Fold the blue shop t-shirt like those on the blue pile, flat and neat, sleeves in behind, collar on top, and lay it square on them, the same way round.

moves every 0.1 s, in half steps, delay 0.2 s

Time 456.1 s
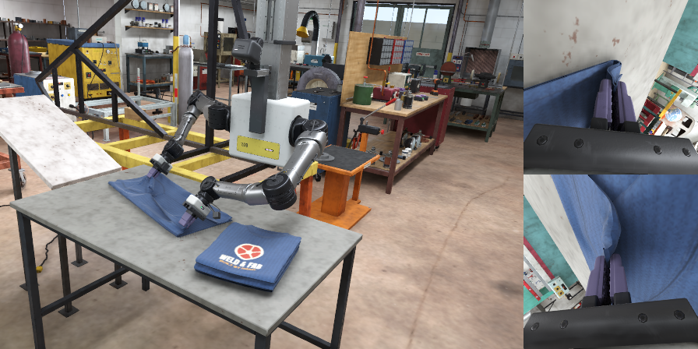C519 R376680726445569452552573545004e424599810 L436683613445569452448427455005e524630586

R507518507495500503500 L503504501496500505500
R506514506497500502500
R505510504 L501502502497500502500
R504506502499500503500
R501502502
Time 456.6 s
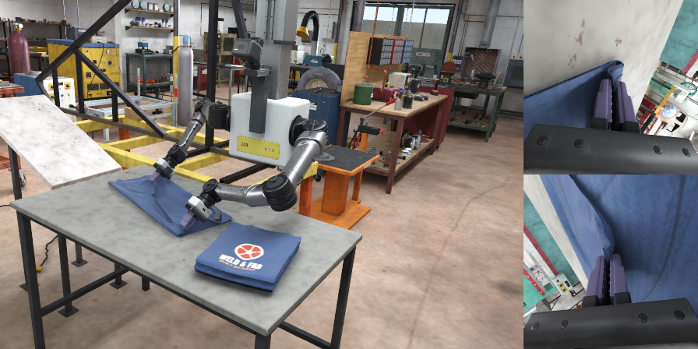C519 R378684728443565450549576543004e431606812 L437683613443565450451424457005e524632587

hold
hold
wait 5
R501502502 L504504502
R502502503 L506506506
L506508506
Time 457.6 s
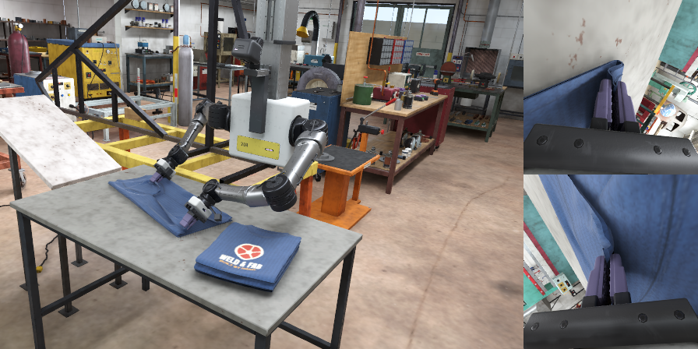C519 R378684728442564450548576542004e432607812 L437684613443565450451424458005e524632587

R502500503502500499500 L506506506
R502500503 L505504504
R504500502501500497500 L505502504
R504500502502500496500 L505502504
R503500501502500496511 L506502506500500500510
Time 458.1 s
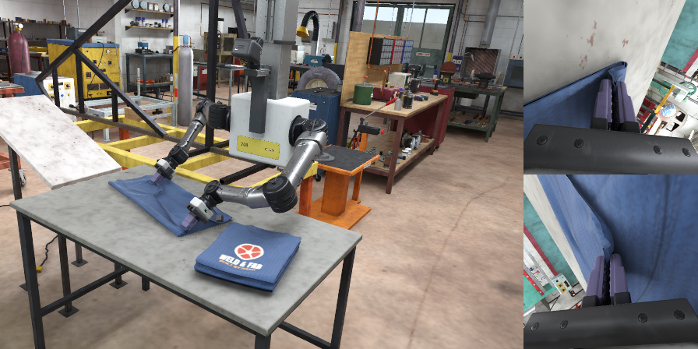C519 R379685729443565450549576543004e432606812 L438685614443565449451424458005e525633587

R501500502503500498500 L503500505502500499500
R502498503504500495518 L502498503503500498517
R502496503507500493500 L503498501506500494500
R501494502509500492511 L501496502507500493509
R501496502509500492500 L501496502509500489500
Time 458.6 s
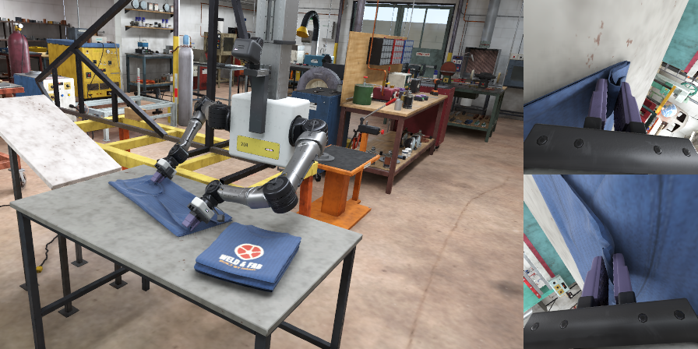C519 R380685729446569452552572545019e427601811 L440685615444566451450425456021e525633587

R501498502508500490500 L503498505511500488500
R505500504509500489500 L506500506511500488500
R506502506513500487500 L507502507513500487500
R509504506514500486500 L509504506515500483500
R510504508513500484500 L510504508517500482500
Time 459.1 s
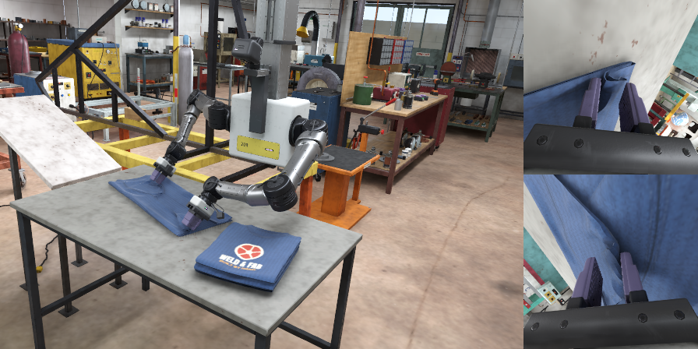C519 R381684730452577458558563551026e417592807 L441685617451576457443435450026e525631586

R511504509513500484500 L511504509517500482500e493486497
R512504511515500483500 L512504511517500482500
R511504509515500483500 L512504511517500482500
R511504509515500483500 L512504511517500482500
R511504509515500483500 L512504511517500482500
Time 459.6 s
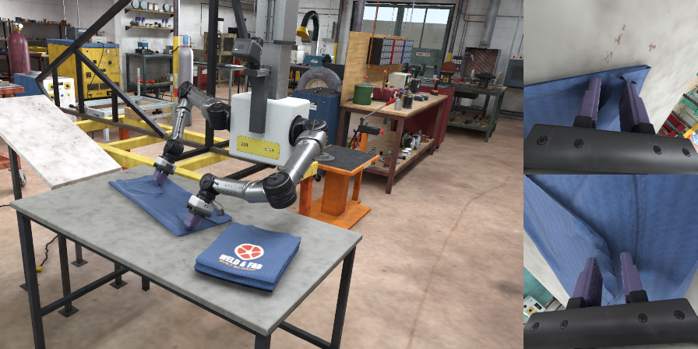C519 R383685733465588469567547558026e406582799 L443686619465588469434453442026e524628585

R511504509515500483500 L511504509515500483500
R509504511516500484500 L511504509513500484500
R509502511514500486500 L511502509513500484500
R510500508513500487500 L512502511514500486500
R510500508513500487500 L512502511513500487500
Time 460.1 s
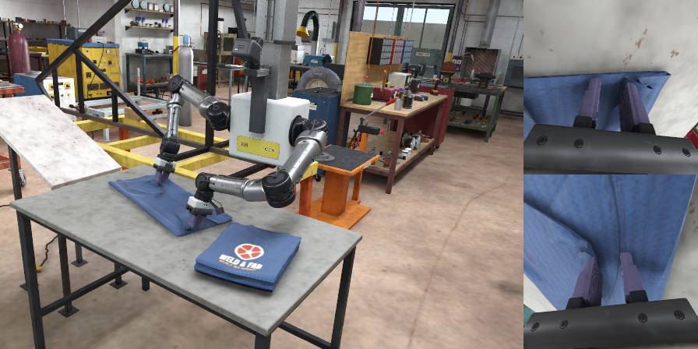C519 R386686735479596482572528563026e397575791 L447687622479596482428472437026e523628586

R510500508511500488500 L512502511509500489500
R508500509509500489500 L512502511509500489500
R508500509508500490500 L512502511509500489500
R509500506508500490500 L512502511508500490500
R508496504506500491500 L512498511507500493500
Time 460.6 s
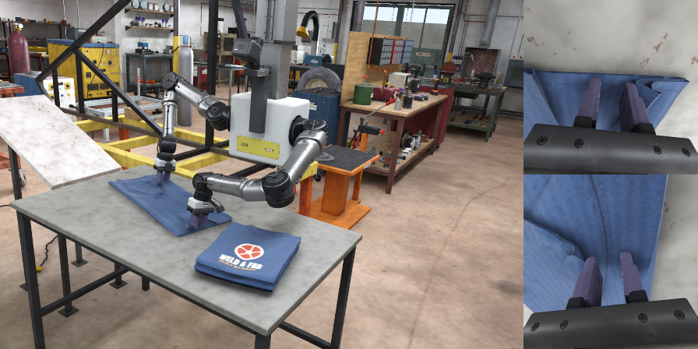C519 R389686737490599492575513565026e392571785 L450687625491599492425488435026e523628586

R506492506506500494500 L512496511506500494500
R504488507506500494500 L511494509504500495500
R503484505 L511492509504500495500
R502482503503500498500 L507490507
R503482501503500498500 L505488504503500498500
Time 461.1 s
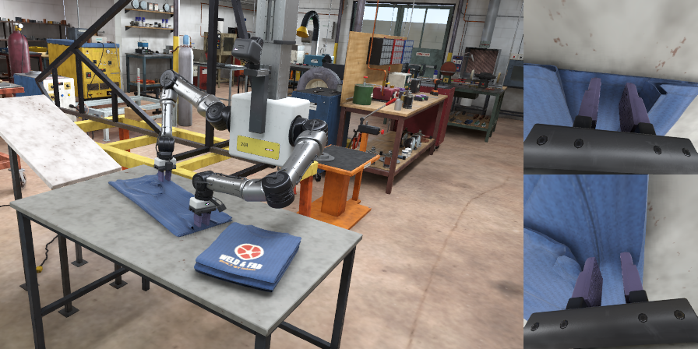C519 R390684739497600497575504566026e391567783 L453686627497600497425496434026e523628586

R500482500e508484502 L504484502503500498500
R500480500501500497500e511482502 L504480502
R499476498501498497500e512478499 L502476503501500497500
R500474500 L502474503
R500474500502500499500 L501470502502500499500
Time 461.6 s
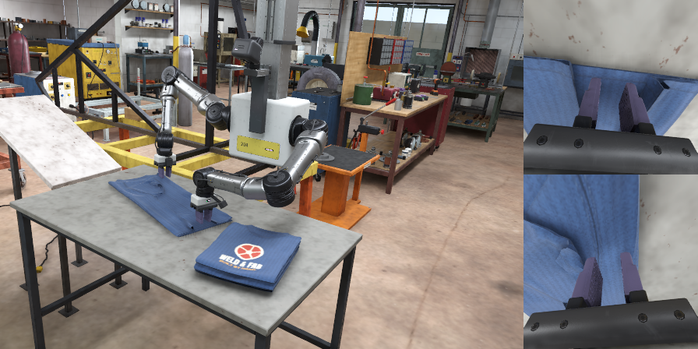C519 R391679739499600499575502566026e394562783 L454682628499600499425498434026e523626585

R500474500 L503468501502500499500
R500472500 L503466501
R500470500 L500466500
R500480500 L500478500
hold
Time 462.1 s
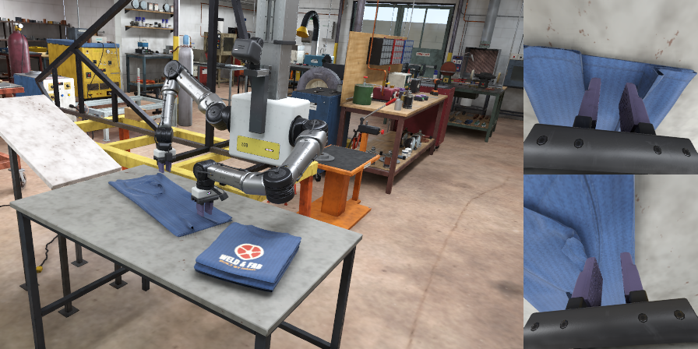C519 R391671739500600500575501566026e398555782 L455674629500600500425500434026e523622584

hold
hold
hold
L502500499 B500500498
L503500498500498500500 B500500497
L505500497 B500500496
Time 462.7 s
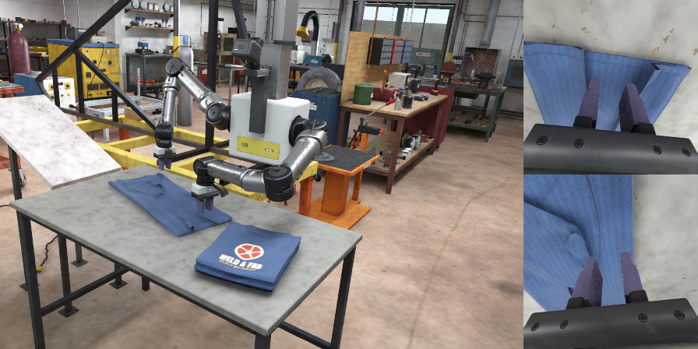C519 R391670739500600500575501566026e398554782 L455672629500600500425500434026e523621583

L507500496500498500500 B500500494
L508500494500496500500 B500500492
L509500492 B500500491
L510500490500496500500 B500500490
L512500489500496500500 B500500488
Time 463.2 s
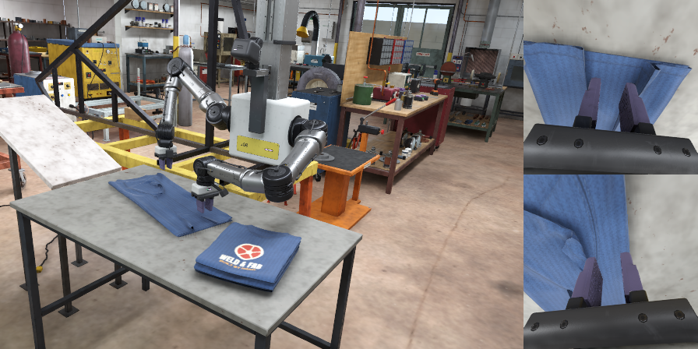C519 R392670742500600500577501564026e400554785 L455672629500600500425500434026e522622582

L513500491500494500500e514492492 B500500487
L515500489500494500500 B500500486
L518500487500494500500 B500500485
L519500485500494500500 B500500483
L520500487500492500500 B500500482
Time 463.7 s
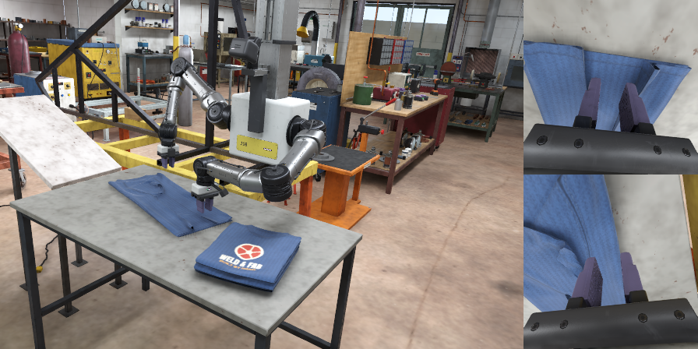C519 R394670748500600500580501560026e404554790 L455672629500600500425500434026e520621580

L520500487500492500500 B500500481
L520500483500492500500 B500500480
L521500482500492500500 B500500479
L524500482500490500500 B500500478
R500500500501500499500 L525500483500490500500 B500500478
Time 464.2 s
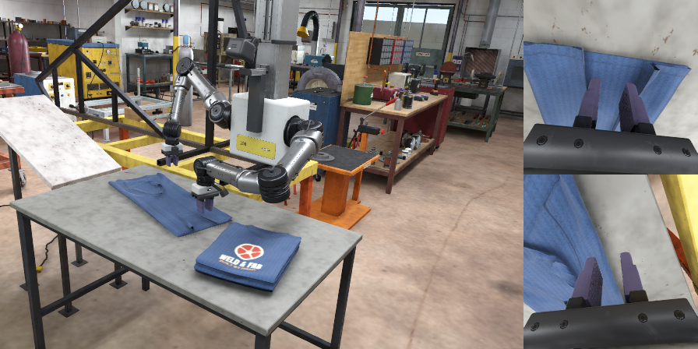C519 R397670756500600500584501554026e411554798 L455672629500600500425500434026e518621577

L525500483501490499500 B500500477
L526500481501490499500 B500500476
L526500480499490499500 B500500475
L527500481499492499500 B500500475
L526500481500490500500 B500500475
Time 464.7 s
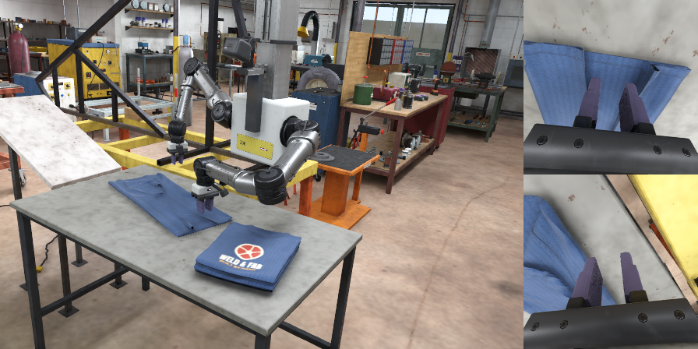C519 R402670766500600500588500547026e419554806 L455672628500600500425500433026e515621573

L529500480500490500500 B500500475
L528502480500490500500 B500500475
L528502479500490500500 B500500475
L526500480500490500500 B500500475
L528500481500490500500 B500500475
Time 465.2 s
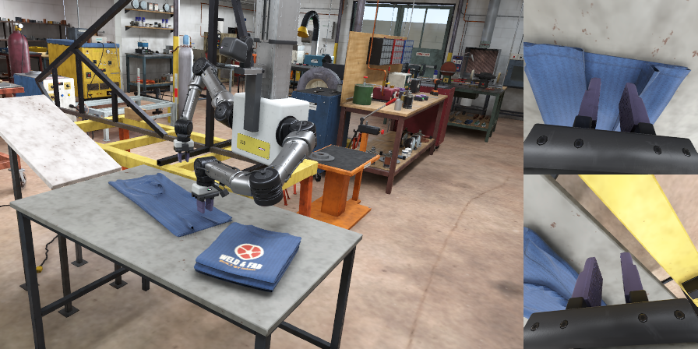C519 R409670776500600500592500539026e429554814 L455672628500600500425500434026e511621569

L527500480500490500500 B500500475
L527500480500490500500 B500500475
L525500481500490500500 B500500475
L525500481500490500500 B500500476
L525500483500490500500 B500500477
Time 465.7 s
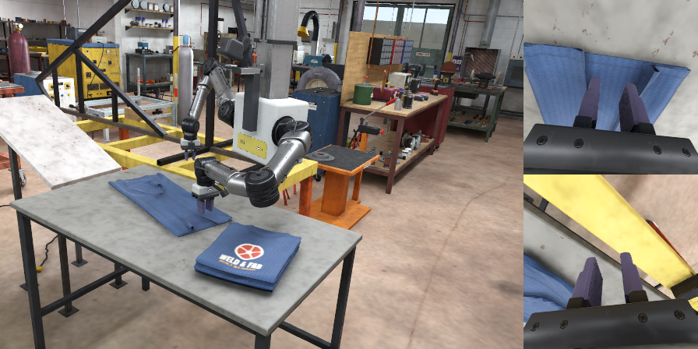C519 R416670785500600500595500530026e439554822 L455672628500600500425500434026e508620566

L525500482500490500500 B500500477
L524500484500492500500 B500500478
L523500483500492500500 B500500479
L520500484500492500500 B500500480
L520500483501492498500 B500500481
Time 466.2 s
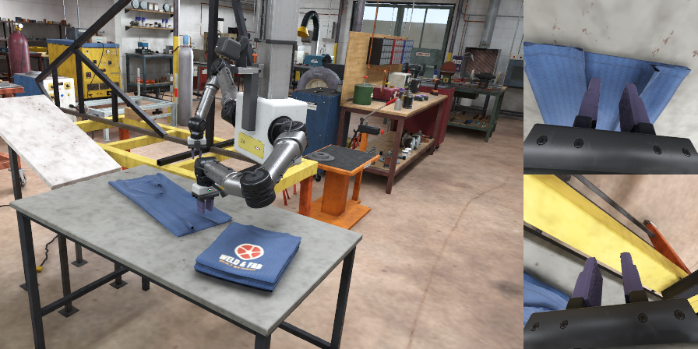C519 R423670793500600500598500522026e449554827 L455672628500600500425500433026e505620563

L519500485500492500500 B500500482
L518500486500494500500e520490490 B500500483
L517500488498494499500 B500500484
R500500500 L516498490498494499500 B500500485
L513500490500494500500 B500500487
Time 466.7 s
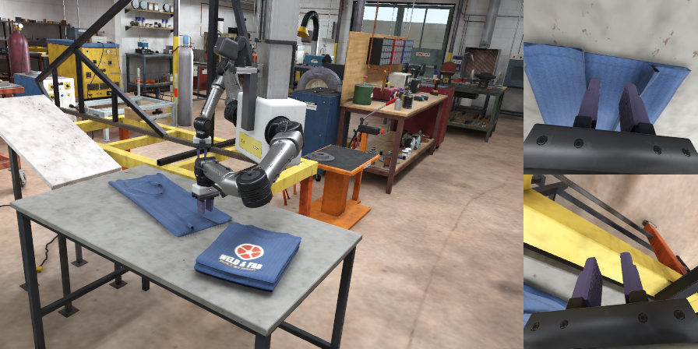C519 R429670799500600500599500516026e458554831 L455672628500600500425500433026e501618561

L513500490 B500500488
L512500492500496500500 B500500489
L509500493500496500500 B500500491
L507500494500496500500 B500500493
L507500494 B500500494
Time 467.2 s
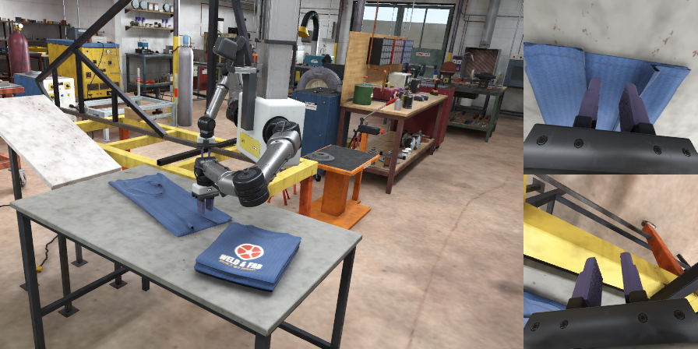C519 R433670803500600500599500511026e463554833 L455672628500600500425500433026e499618560

L506500496500498500500 B500500495
B500500497
hold
hold
hold
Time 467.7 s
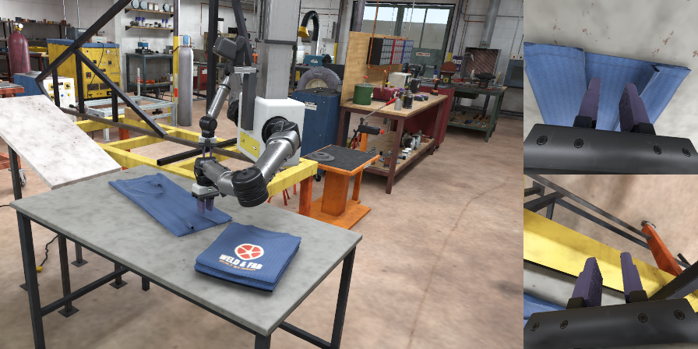C519 R435670804500600500600500510026e465554834 L455672628500600500425500433026e499618560

R499500497 L500500500500502500500
R495498496 L498500499
R490496492500502500500 L497500497500506500500
R486496486500504500500 L493498495500510500500
R480494480500504500500 L491498495500512500500
R477492476500506500500 L489498494500516500503
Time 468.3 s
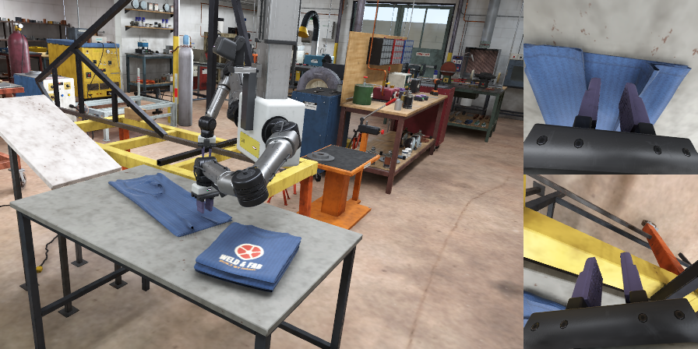C519 R433669802500600500600500509026e464555834 L455672628500600500423500437026e499618560

R473490470500506500500 L490500492500520500500
R468490466500506500500 L488500491500522500500
R465488461500508500500 L487498489500524500500
R461486455500510500503 L485498488500526500500
R458486448499510502500e471542508 L485498488500526500500
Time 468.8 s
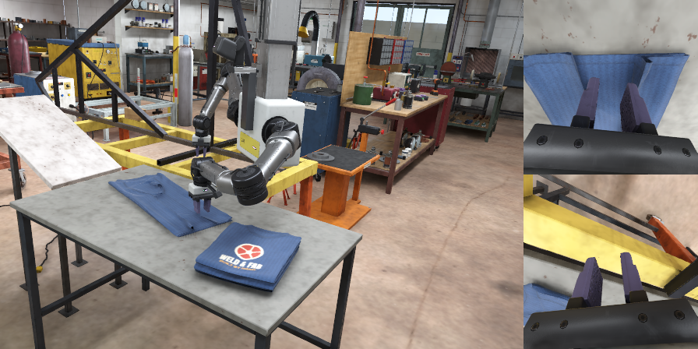C519 R425667794501600500600499503026e460559835 L452672626500600500412500452029e498616560

R455486443499512502500e465552508 L485500490500526500500
R457486439500512500500e459556508 L486500491500526500500
R456488436500512500500 L486500491500528500503
R454490436500514500500 L486498491500528500500
R456490434500514500500 L486498491500526500504
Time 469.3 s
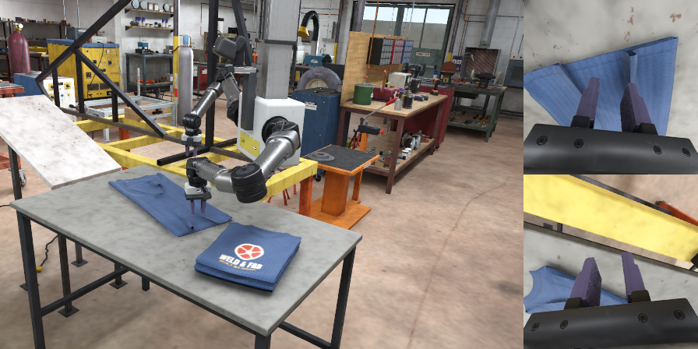C519 R414663779500600500600500492029e450572837 L448672623500600500403500475029e498614559

R459492433500514500500 L488500491500526500500
R462494432499514502503 L490500492500526500500
R464494426499514502500 L489500494500526500500
R468494421500516500500 L488500493499526502503
R474496417500516500500 L488500491499528502500
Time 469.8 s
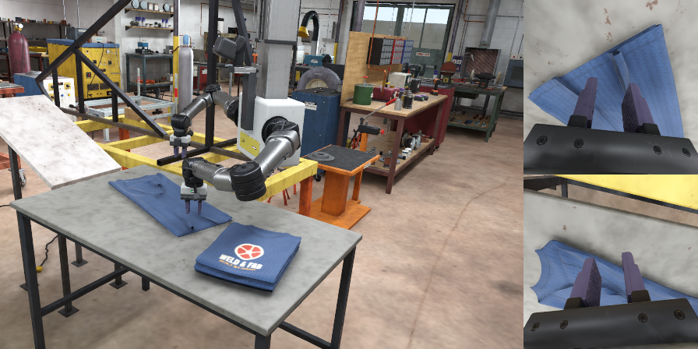C519 R403661761500600500598500479029e434594834 L445671621501600500400501499033e497613559

R479496415500516500500 L488500491500528500500
R483496415500516500500 L490500492500526500500
R486496413500516500503 L489502494500526500500
R490496413500514500500 L491504495500526500500
R496498415499514502500e447552420 L491506495500526500504
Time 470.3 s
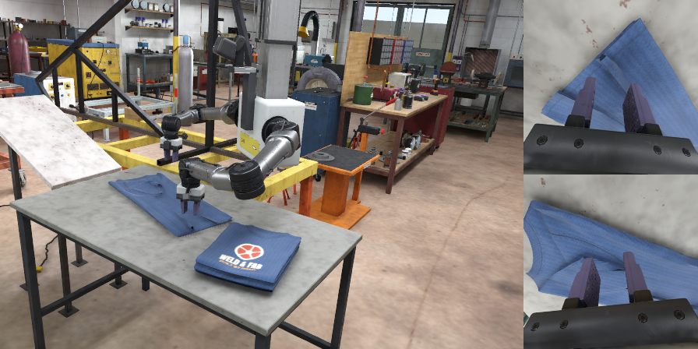C519 R397659739500600500594500465035e417619818 L442672619500600500403500523036e496612560

R500498421499516502500 L492508493500526500500e496492500
R503498424500516500500 L491510495500528500505
R508500428498514499500e462520430 L489510494500528500500
R512502430498512499503e460498436 L489512494500526500500
R516502429500512500500e458484435 L491512495500526500500
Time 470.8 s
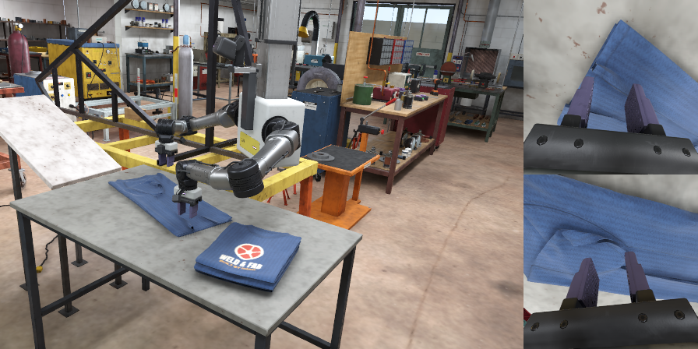C519 R397659718500600500588500452035e404630797 L439674618500600500412500547041e494611560

R522502425500512500505e464494426 L493512495500526500500
R530504421500510500500e467496423 L493514495500526500500
R534506421500510500500e471500418 L495514496500524500503
R538506422498510499500e474494417 L494512498502520501500
R542508424498512499500e479494415 L494510498502516501500
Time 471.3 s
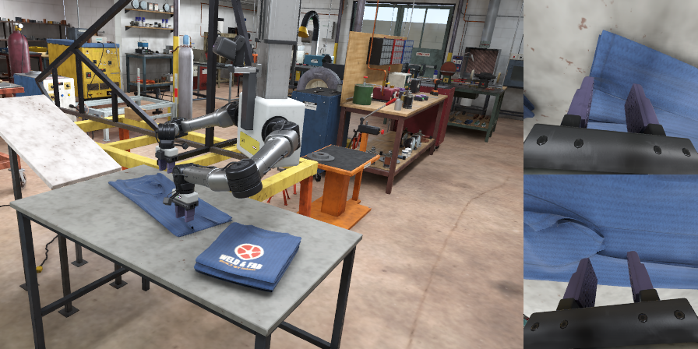C519 R403660698500600500582500443040e395628778 L437677616500600500425501566041e493612561

R545508425500512500500e485502415 L497508497500514500500
R550508425500510500504e486494413 L499506497500512500500
R554510431500510500500e491494415 L498504499500508500500
R556510438500510500505 L498502499
R559510445498510499500
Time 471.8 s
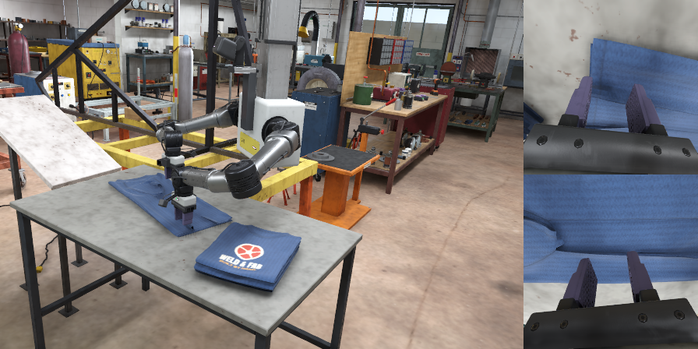C519 R415662678500600501576501435040e390627755 L436679616500600500434500575044e493612561

R561512451498510499500e507506432
R564512456e504492433
R561514459500504500500e510500433
R562516459500504500500e518514436
R566518461500504500500
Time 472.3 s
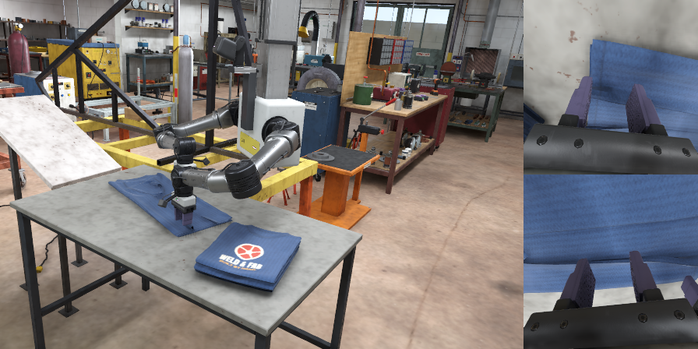C519 R431665665500600500571500430045e392628736 L436679616500600500434500575044e493612561

R568522462500504500500
R565522463
R565524465498504499500
R564524466
R562522472500504500500
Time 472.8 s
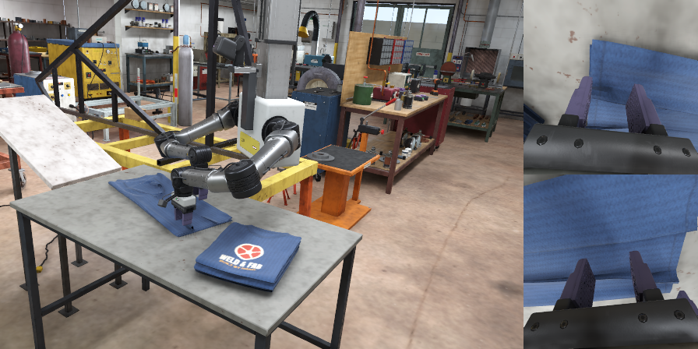C519 R448671655500600500569500427045e399635719 L436679616500600500434500575044e493612561

R556520476
R550520480500502500500
R547518484
R539516487498502499500
R534512489
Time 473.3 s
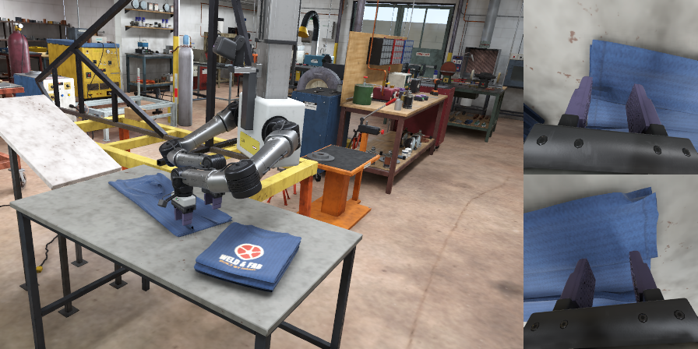C519 R463677648500600500567501426045e408640708 L436679616500600500434500575044e493612561

R527512491500502500500
R522508493
R515504495
R509502499
R504502500
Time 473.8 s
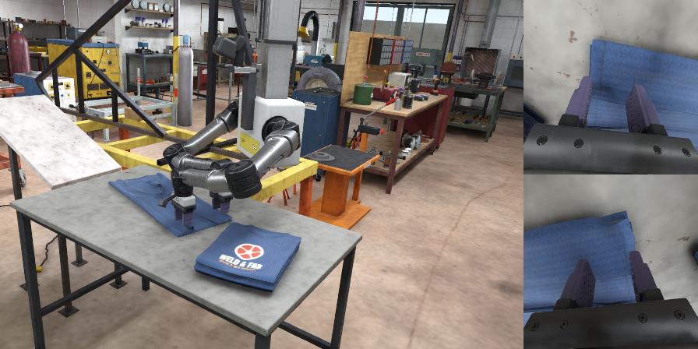C519 R470679646500600500566500425045e413643704 L436679616500600500434500575044e493612561

hold
hold
hold
R500502500 L500502500
R499506502 L500506500
R499512502 L498512499
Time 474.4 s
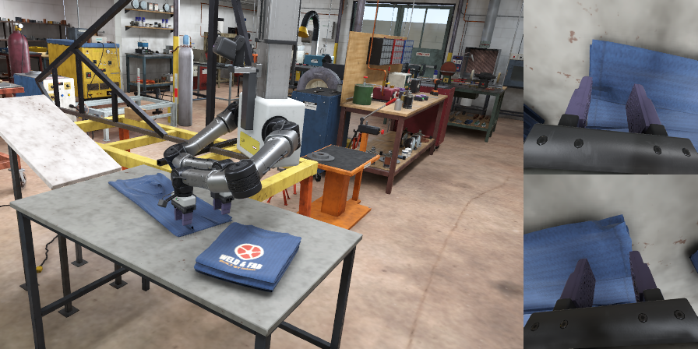C519 R470679646500600500566500425045e413643703 L436679616500600500434500575044e493612561

R499514502 L497514501
R502516501 L497516501
R502518501 L498518499
R502518501 L496518499
R499518502 L496516499
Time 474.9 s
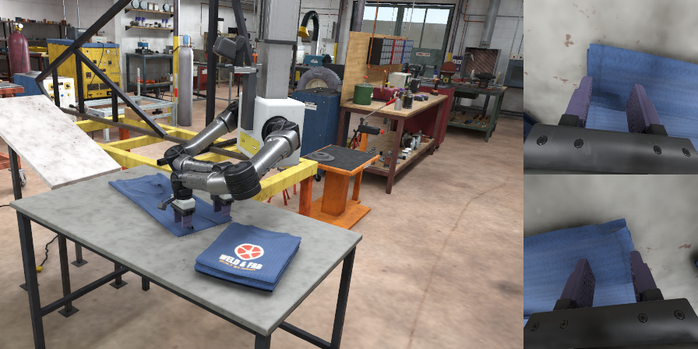C519 R470683646500600500566500425045e414645704 L436683616500600500434500575044e492614562

R499518502e499502504 L496516499
R501518503e499504504 L498518499
R501516503e499504504 L498518499
R501516503 L498516499
R500512500 L498512499
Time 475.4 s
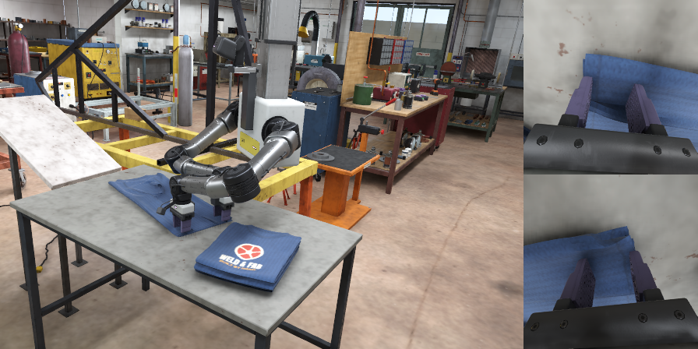C519 R471688647500600500566500425045e414646705 L435688615500600500434500575044e492617562

R500508500 L498508499
hold
hold
R499504502500500500495 L500504500500500500496
hold
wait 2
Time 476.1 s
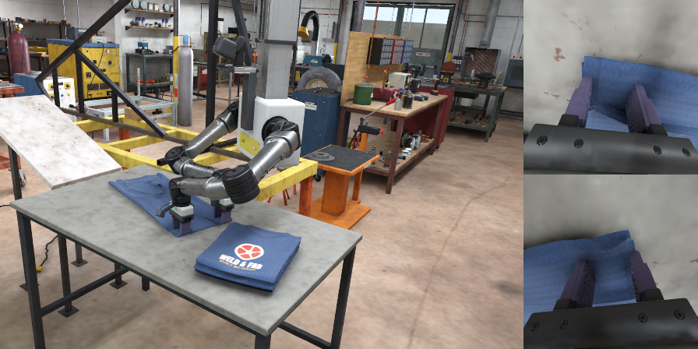C519 R471689647500600500566500425045e414647706 L434689615501600500434500575043e491617563

hold
hold
R499504502500500500496 L501504503499500502495
hold
R499504504502502501495 L499504504500500500496
R496504505 L498504506
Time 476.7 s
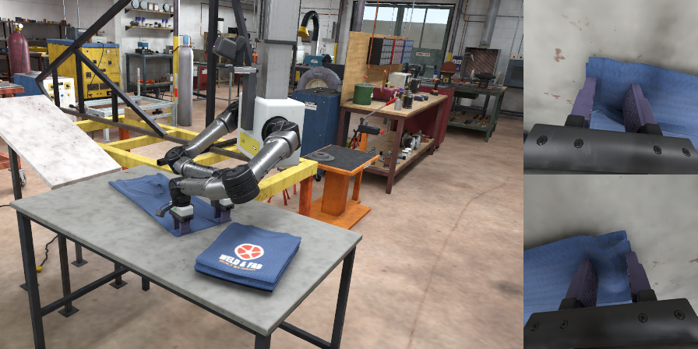C519 R471689647500600499566499425037e414647706 L434689615500600500434500575036e491617563

R495504507500500500495 L498504506502500501495
R495504509 L497504507
R497506507500500500496 L498504506500500500495
R497506507 L498504506
R497506507502500501494 L496504505500500500496
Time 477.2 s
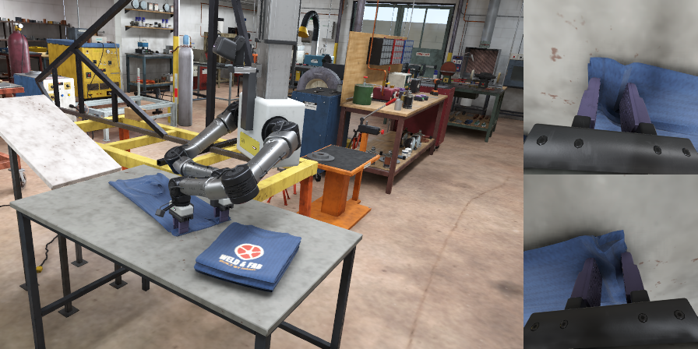C519 R470689648500600499566499425025e413647707 L434689616500600500434500575024e490618563

R495506507 L495504507
R495506507500500500496 L497504507500500500495
R495504507 L497504507
R495506507500500500492 L498504506502500501492
R495506507502500501492 L498504506502500501492
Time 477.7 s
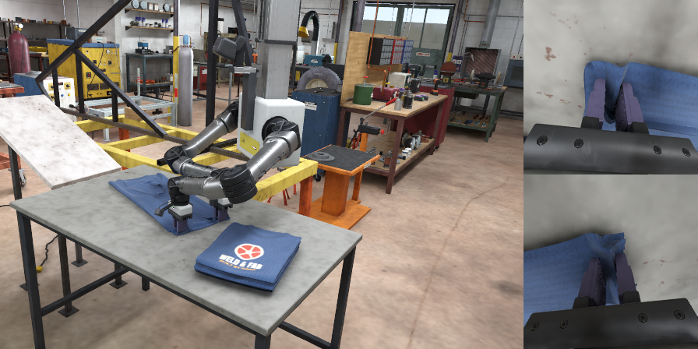C519 R469689649501600500566499425016e412647708 L433689617500600499434501575016e489618564

R497506507502500501495 L498504506
R495506507 L495504507
R495506509 L495504507
hold
L499504504
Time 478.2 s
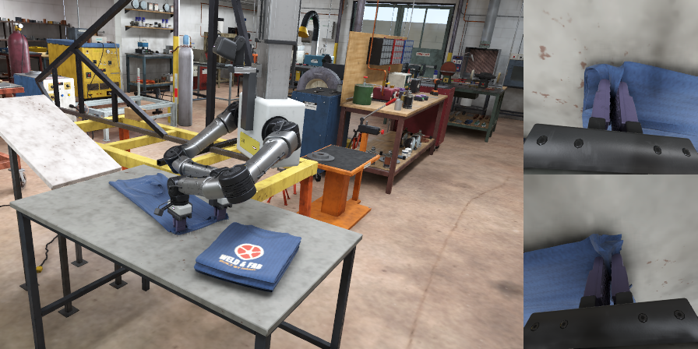C519 R468689649501600500566500425007e412647709 L432689618500600500434500575007e488618565

hold
hold
R496500505 L500500504
R495494507 L498494506
R494484511 L495482507
R492472510 L493472508
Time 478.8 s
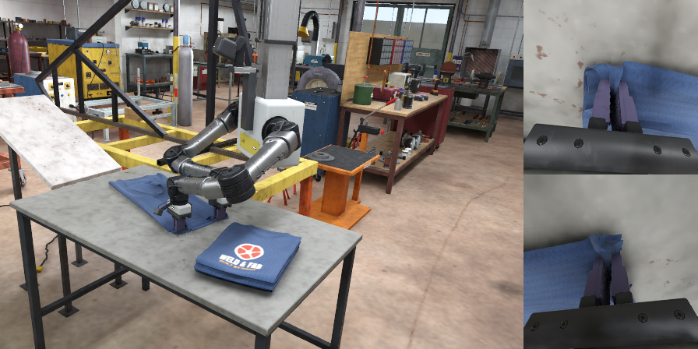C519 R468689650500600500566500425007e411646710 L432689619500600500434500575007e488618565

R490464509 L489466511500500500495
R487464512 L486464514
R485466516 L485464516
R485466518e481478510 L485466516
R485466518e474464505 L485466518
